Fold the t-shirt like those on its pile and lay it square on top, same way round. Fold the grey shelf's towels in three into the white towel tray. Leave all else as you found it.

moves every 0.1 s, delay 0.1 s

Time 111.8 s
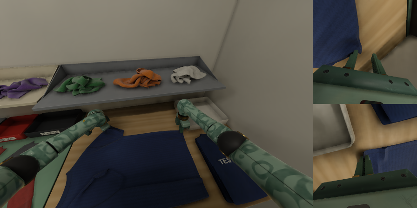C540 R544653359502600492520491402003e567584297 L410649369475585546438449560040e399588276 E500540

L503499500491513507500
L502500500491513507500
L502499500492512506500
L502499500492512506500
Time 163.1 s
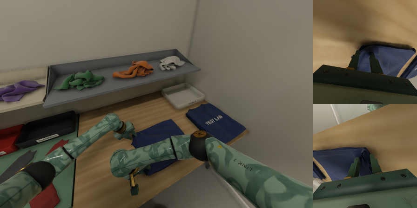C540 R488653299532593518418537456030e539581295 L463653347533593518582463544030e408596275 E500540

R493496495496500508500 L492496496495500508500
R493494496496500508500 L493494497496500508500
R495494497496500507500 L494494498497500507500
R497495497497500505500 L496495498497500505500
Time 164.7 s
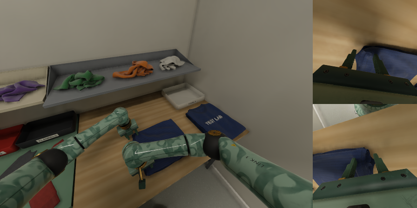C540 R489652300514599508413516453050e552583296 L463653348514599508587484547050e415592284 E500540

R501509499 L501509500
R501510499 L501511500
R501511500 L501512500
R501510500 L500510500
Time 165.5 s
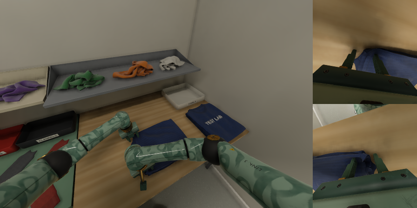C540 R489659300514599508413516453050e552587294 L463660348514599508587484547050e418594284 E500540

R500502500500500500500
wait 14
R500502500500500500460 L500501500500500501460
R500502500500500500460 L500502500499500501460
R500502500500500501467 L500501500499500501463
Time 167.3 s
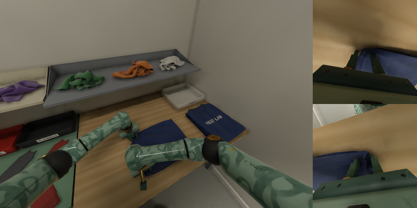C540 R489659300514599508413516453033e552587294 L464660348514599508587484547037e418594284 E500540

hold
R501502500499500501500 L499503499
R501503500 L500503499499500501500
R500503500499500501500
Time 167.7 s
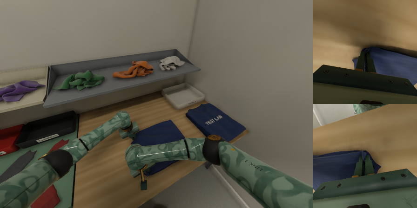C540 R489659300513599507413515453005e552587294 L464659348513599507587485547005e419594284 E500540

L499503499499500501500
R501503499499501501500 L499504499499500501500
hold
R500504500499500501500 L500504499499500501500
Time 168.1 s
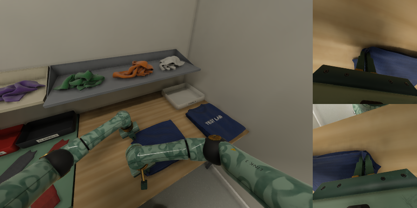C540 R489659300512599506413514453005e553587294 L464659348512599507587486547005e419594284 E500540

hold
R501503499500500501500
hold
hold
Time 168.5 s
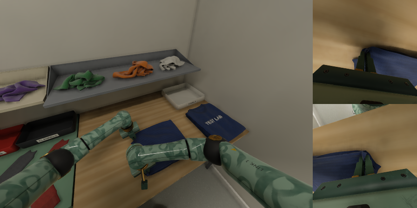C540 R489659300511599507413513453005e553587294 L464659349511599506587487547005e420594285 E500540

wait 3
L499503499
R501501500500500499500 L500501499500500499500
R501498500501500497500 L500498499501500498500
R502495500502500496500 L501495500502500496500
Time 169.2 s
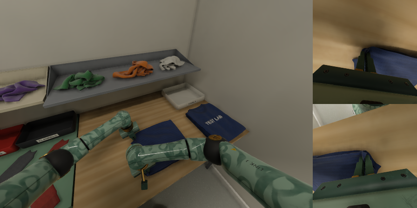C540 R489659300512599507413513453005e553587294 L464659348512599507587486547005e419594284 E500540

R502493501503500495500 L502492501503500495500
R504493502503500494500 L503492501503500494500
R505493503503500494500 L505493502503500494500
R505495502503500495500 L506496503503500495500
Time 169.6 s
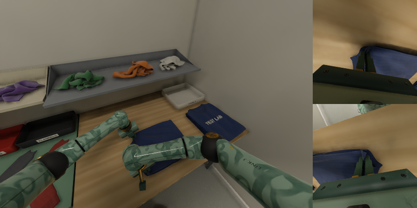C540 R491656301520597511414523454005e550585295 L465656349520597511586478546004e416594282 E500540

R505497502502500496500 L505497503502500496500
L503499501
hold
hold
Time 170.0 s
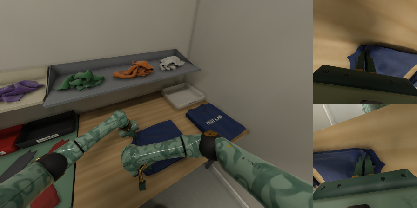C540 R492655301524596513415527454005e549583296 L466655350524596513585473546004e415594281 E500540

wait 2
R500499499500500501540 L499498499500500501540
R499498499499500502540 L498497499499500502540
R497496499498500503536 L497496498499500503531
R496496498498500503500 L497496498498500504500
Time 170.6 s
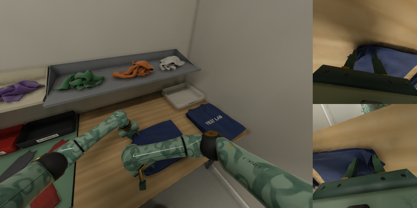C540 R492654301522597512415525454045e550583296 L466655349522597512585475546045e415594282 E500540

R496496497498500505500 L495496498497500505500
R495497496497500506500 L495496497497501506500
R495497496496500507500 L495497496496500506500
R494497496496500506500 L495497496496500506500
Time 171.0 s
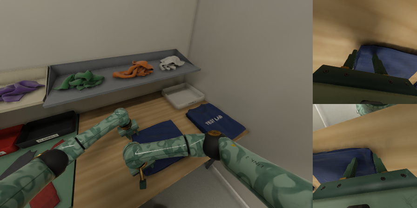C540 R490653300515599508413517453046e552583296 L464653348515599508587483546046e416593284 E500540

R495498497497500505500 L495498497497500506500
R497499498498500504500 L497499498498500504500
R499499499 L498499499
hold
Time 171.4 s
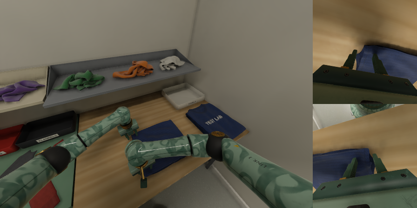C540 R488652299508600504412509453046e555584296 L462653347508600504588491547046e417591286 E500540

hold
hold
R502500502500500501503 L504499500500500501503
R504500505499500502500 L509500501499500502500
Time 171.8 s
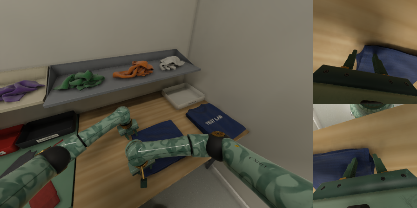C540 R488652299508600504412509453046e555584296 L462652347508600504588491547046e417591286 E500540

R506501507499500502500 L512500501499500503500
R507502508499500503500 L512501501498500503500
R505502506498500503500 L509502501498500503500
R504502504498500503500 L507502500499500503500
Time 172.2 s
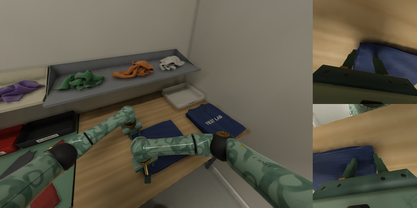C540 R490653302504600502412504452049e559585296 L467653348504600502588496548049e422590288 E500540

R502505502 L504505500
R501508500 L502508500
R501511500 L501511499
R501512500500500500497 L501512499
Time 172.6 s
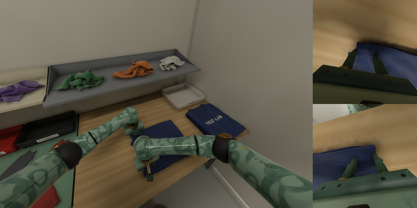C540 R491655303502600501412502452049e561586295 L468656348502600501588498548049e426590289 E500540

R500510500500500500509 L501511499500500500497
R500508500 L500508500500500500509
hold
hold
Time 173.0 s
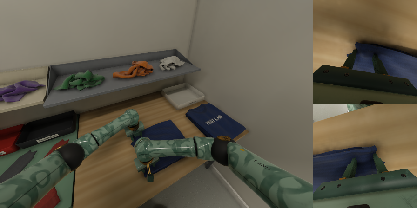C540 R491658304502600501412502452048e560588295 L468659349502600501588498548048e427592289 E500540

hold
hold
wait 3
R500504500500500500490 L499504500499500501490
R500504500500500500490 L499504500499500501490
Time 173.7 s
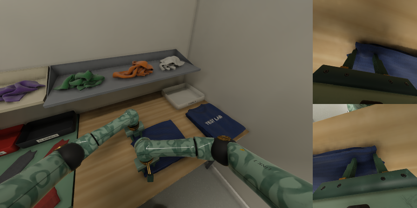C540 R491658304502600501412502452048e560588295 L468659348502600501588497548048e427592289 E500540

R501505499500500500490 L499504499500500501490
R501504499500500500490 L498504499500500501490
R500504500499500500490 L498504499499500501490
R500505500499500500490 L498504499499500501490
